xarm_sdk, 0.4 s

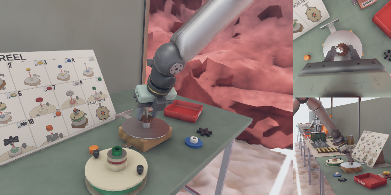R 620 14 82, 46 -19 -87, -37 -93 0, 45. Camera 243 425 333, 64 -69 -32, -72 -69 6
arm.set_servo_cartesian([620.2, 14.4, 82.3, 179.7, -29.8, -21.5])
arm.set_gripper_position(347)

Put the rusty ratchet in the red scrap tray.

arm.set_servo_cartesian([619.4, 14.6, 155.0, 179.9, -30.1, -21.5])
arm.set_gripper_position(271)
